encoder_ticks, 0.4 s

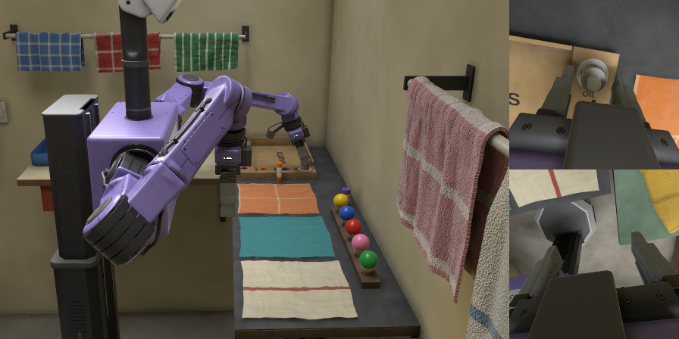R joints 153 87 70 139 10 -152 123, 270 -288 272, 0 0 -100, 0 -100 0, 94. L joints 139 80 29 84 -62 -70 18, 530 566 67, 34 0 -94, 0 -100 0, 52. Torso joints 676. Base. Camera 283 -1377 735, 3 94 -34, 100 -3 1
3788,3035,2848,3629,2165,321,3449,94,3632,2964,2383,3005,1345,1255,2250,52,676,0,0,2048

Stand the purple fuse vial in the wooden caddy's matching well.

3787,3035,2847,3629,2165,321,3449,94,3759,2998,2408,3086,1351,1075,2385,52,676,0,0,2048
